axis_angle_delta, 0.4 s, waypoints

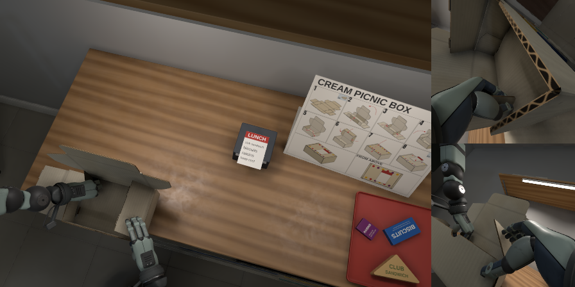R 453 -52 955, 49 69 -54, 62 16 77, 72, tips 13 -4 104, 18 81 105, 3 81 105, -10 82 102. L 542 134 876, 29 14 -95, -47 88 -1, 0, tips 13 -32 104, 17 -41 104, 3 -41 103, -10 -41 101. Base. Camera 406 -318 1952, 35 11 -93, 30 -95 0

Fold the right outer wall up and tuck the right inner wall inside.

right position: 0.8 1.2 -1.0; rotation: -0.61 0.66 0.44 21.0; gripper: 6.7; thumb: 0.0 0.5 0.1; index: 0.1 0.0 0.0; middle: 0.0 0.0 0.0; ring: 0.0 0.0 0.0
left position: -0.2 0.5 -1.8; rotation: 0.55 0.83 -0.12 1.0; gripper: 0.0; thumb: 0.6 -3.9 -2.7; index: -0.1 2.1 -1.3; middle: 0.1 0.8 -0.5; ring: 0.1 0.3 -0.1
base: 0.0 0.0 0.0
